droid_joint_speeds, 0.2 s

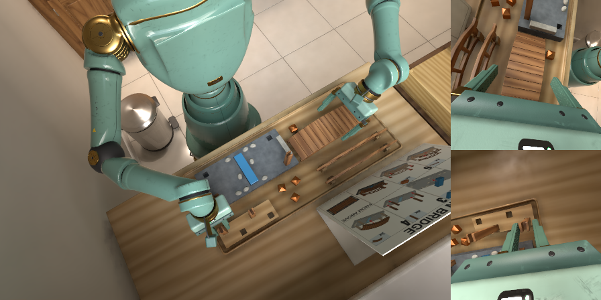R joints 73 32 -58 86 88 -107 -106, 626 -207 105, 34 2 -94, 5 -100 -1, 28. L joints 73 63 -72 96 -93 78 -85, 497 257 87, 4 -59 -81, -100 -6 0, 110. Torso joints 292. Base. Camera 715 -136 923, -34 6 -94, 45 89 -11

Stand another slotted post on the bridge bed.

[-0.07, -0.06, 0.00, -0.15, -0.15, 0.16, -0.14, 0.75, 0.00, 0.00, 0.00, 0.00, 0.00, 0.00, 0.00, 0.00, 0.000, 0.000, 0.000, 0.00]
